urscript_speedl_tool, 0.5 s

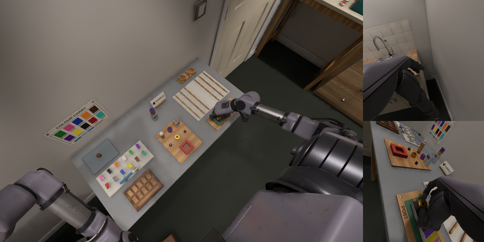R 210 856 354, 0 100 0, -100 0 9, 12, tips 15 27 108, 23 65 110, 5 44 74, -11 40 66, -27 38 59. L -526 552 -87, -38 91 18, 61 10 79, 96, tips 15 12 123, 26 -105 124, 5 -106 125, -16 -106 122, -40 -102 103. Base. Camera 887, 0 93 36, 100 0 0

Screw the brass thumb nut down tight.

speedl(in_tool([-0.001, -0.004, 0.002, 0.00, 0.00, 1.34]), a=5) # right
rq_move(255) # right
set_thumb([0.001, 0.020, -0.007]) # right
set_index([-0.002, -0.018, -0.010]) # right
set_middle([0.000, 0.001, -0.010]) # right
set_ring([0.000, -0.001, -0.010]) # right
set_little([0.001, 0.000, -0.006]) # right
speedl(in_tool([0.000, 0.000, 0.000, 0.00, 0.00, 0.00]), a=5) # left
rq_move(0) # left
set_thumb([0.000, 0.000, 0.000]) # left
set_index([0.000, 0.000, 0.000]) # left
set_middle([0.000, 0.000, 0.000]) # left
set_ring([0.000, 0.000, 0.000]) # left
set_little([0.000, 0.000, 0.000]) # left
set_base([0.000, 0.000, 0.000])
